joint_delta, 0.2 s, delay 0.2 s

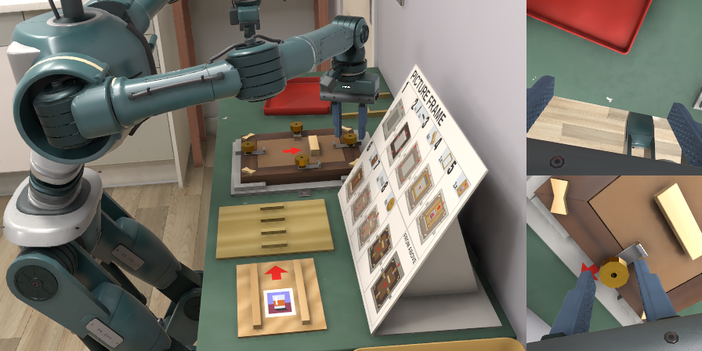R joints 98 1 -101 59 -77 86 -10, 536 22 66, -1 -1 -100, -92 39 0, 39. L joints 112 75 -92 123 106 -103 50, 346 312 154, 0 0 -100, 0 -100 0, 110. Torso joints 329. Base. Camera 371 -1265 662, -1 88 -47, 100 -2 -8

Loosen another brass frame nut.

R492500496500495493496477 B500500500
